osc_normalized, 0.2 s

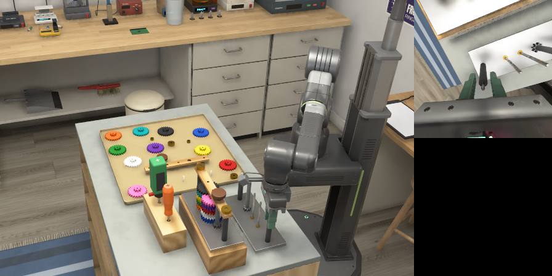R 336 564 95, 0 0 -100, -2 -100 0, 28. Base. Camera 676 1633 1084, -12 -83 -55, -99 12 3

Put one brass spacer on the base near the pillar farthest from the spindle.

[0.000, -0.005, 0.171, 0.000, -0.001, 0.007, 0.49, 0.000, 0.000, 0.000]
